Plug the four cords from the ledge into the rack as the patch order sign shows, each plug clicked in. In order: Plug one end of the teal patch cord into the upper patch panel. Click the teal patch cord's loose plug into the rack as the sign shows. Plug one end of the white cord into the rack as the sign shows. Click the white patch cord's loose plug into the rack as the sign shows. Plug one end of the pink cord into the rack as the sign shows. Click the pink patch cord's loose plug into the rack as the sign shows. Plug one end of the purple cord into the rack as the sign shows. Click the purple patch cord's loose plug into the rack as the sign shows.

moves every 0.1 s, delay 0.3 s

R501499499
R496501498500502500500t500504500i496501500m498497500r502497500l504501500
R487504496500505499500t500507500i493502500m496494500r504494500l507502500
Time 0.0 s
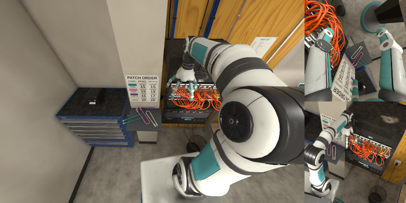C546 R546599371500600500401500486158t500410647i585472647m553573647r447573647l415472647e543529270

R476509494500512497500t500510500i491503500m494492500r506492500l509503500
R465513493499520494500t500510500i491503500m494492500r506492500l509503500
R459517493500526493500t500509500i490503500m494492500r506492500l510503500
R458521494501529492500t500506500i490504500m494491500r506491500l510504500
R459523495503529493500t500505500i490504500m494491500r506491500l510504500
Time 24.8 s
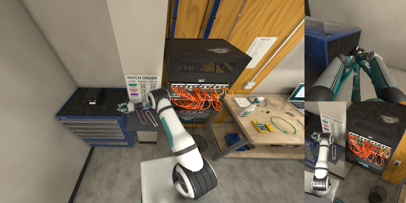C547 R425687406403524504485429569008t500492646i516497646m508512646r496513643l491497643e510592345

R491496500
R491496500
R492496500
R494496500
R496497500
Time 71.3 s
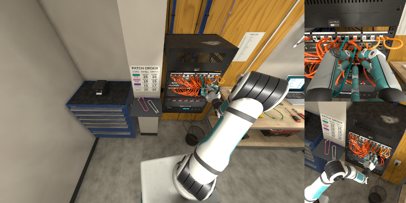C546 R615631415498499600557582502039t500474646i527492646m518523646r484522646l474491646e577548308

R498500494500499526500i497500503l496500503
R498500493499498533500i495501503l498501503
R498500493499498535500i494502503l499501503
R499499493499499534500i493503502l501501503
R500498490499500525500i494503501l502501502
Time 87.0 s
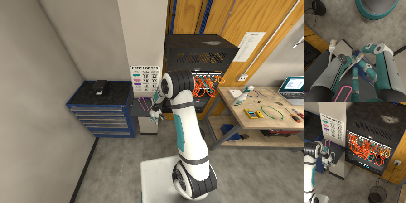C546 R508702384500600500401500514023t500490647i539488647m509514647r481526647l477492646e525556328

R501527497
R501521499
R501514499500500501500
R501507499
hold
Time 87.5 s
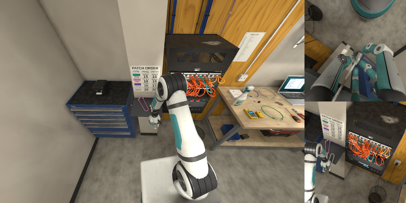C547 R507716380501600500403501523023t500490647i539488647m509514647r481526647l477492646e522563333

hold
hold
hold
hold
hold
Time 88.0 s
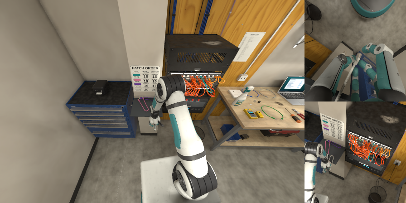C547 R506719380500600500403500523023t500490647i539488647m509514647r481526647l477492646e521566335

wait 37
Rt500499500i498500501r501498501l502501501
Rt500499499l505502498
Rt500499499r502497500
Ri498501501r503496499l505502498
Rt500502499i497501500r503496498l504502498
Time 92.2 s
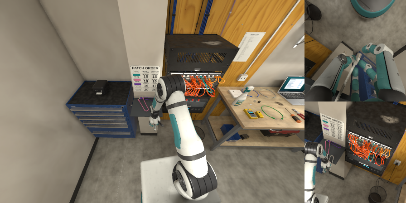C547 R506719380500600500403500523023t500490647i539488647m509514647r481526647l478492647e521566335

Rt500504499i497501500r503496498l504502498
Ri496501500r502496499l504502498
Rt500504499l504501498
hold
hold
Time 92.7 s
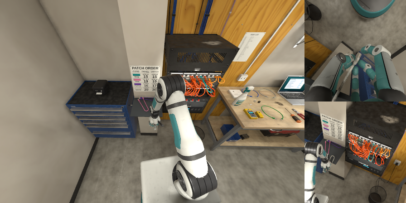C547 R506719380500600500403500523019t500488647i536488648m508513646r485521646l484495644e521566335

hold
R501497499t500501499i487504497r508490496
R501495499
R501491499t500502498i487504496r508490495
R501489499t500503498i487504496r508489494
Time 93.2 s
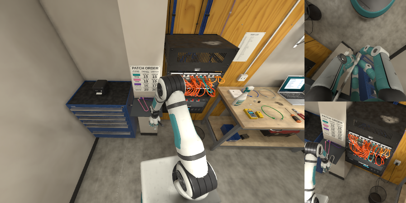C547 R506719380500600500403500523017t500489647i533489648m509513646r486518646l487495642e521566335

R501488499t500505497i488504495r508489493
R501488498t500507497i488505495
R501486498
R501485498
R502482499t500503499
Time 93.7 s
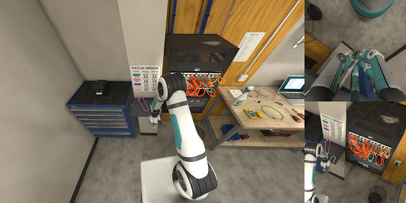C547 R506715380500600500403500523009t500488647i518494645m508512646r493509642l487495642e522563333

R501479499t500504499
R501478500501501500500t500505498
R501479502504502499500t500507496
R501480509509505498500t500508495l502501499
R501482517515508498500t500509494
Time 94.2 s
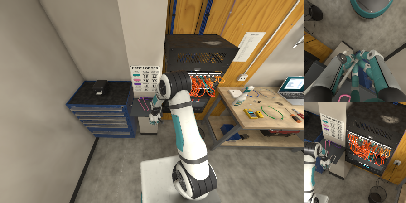C547 R507706379500600500403500523009t500488648i518494645m508512646r493509642l487495642e523557328

R501485518516509498500
R500488517515508498500
R500490515514507499500
R500491513512507499500
R501492512511507499500
